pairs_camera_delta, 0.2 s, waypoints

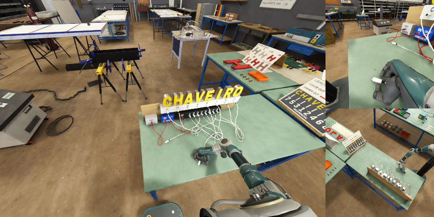R 248 371 746, -29 92 24, -86 -37 36, 11, tips 17 28 106, 17 65 108, 7 44 74, -10 40 66, -21 39 60. Base. Head -11 46. Camera 795, 0 -70 -72

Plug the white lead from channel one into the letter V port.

position x=+1 y=+1 z=+1 rotation rx=+0.4 ry=+0.0 rz=+0.0 thumb thumb_x=+0 thumb_y=+0 thumb_z=+0 index index_x=+0 index_y=+1 index_z=-1 middle middle_x=+0 middle_y=-1 middle_z=+0 ring ring_x=+0 ring_y=+0 ring_z=+0 little little_x=+1 little_y=+0 little_z=-1 | base forward=+0 left=+0 turn_left=+0.1 | head pan=+0.1 tilt=+0.0
